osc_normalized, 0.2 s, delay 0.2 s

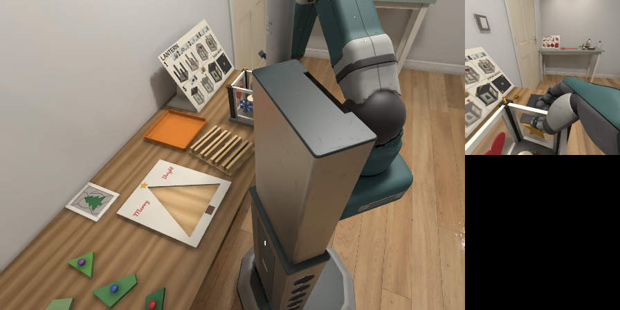R 84 618 975, -46 51 -73, 74 67 0, 22, tips 15 28 125, 21 65 125, 4 64 125. Base. Camera -288 -298 1567, 14 66 -74, 95 -30 -9

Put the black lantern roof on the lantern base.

[0.003, 0.002, 0.101, 0.000, 0.000, 0.000, 0.50, 0.000, -0.017, 0.000, 0.000, 0.019, 0.000, 0.000, 0.017, 0.000, 0.000, 0.000, 0.000]
